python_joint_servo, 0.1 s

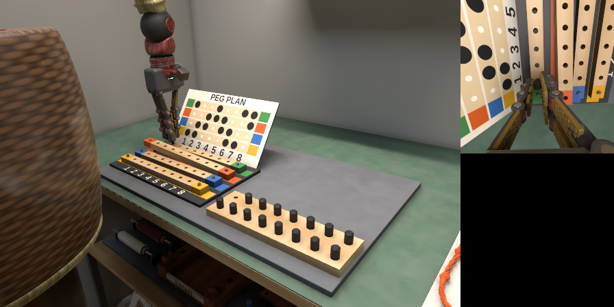R joints 0 30 55 81 -1 15 -74, 519 -5 71, 0 -1 -100, -96 26 0, 12. Torso joints 454. Camera -222 -579 386, 81 43 -39, 45 -89 -6
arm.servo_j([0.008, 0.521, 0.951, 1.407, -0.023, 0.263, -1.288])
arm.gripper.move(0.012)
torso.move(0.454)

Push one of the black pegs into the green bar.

arm.servo_j([0.009, 0.553, 0.954, 1.384, -0.022, 0.251, -1.290])
arm.gripper.move(0.000)
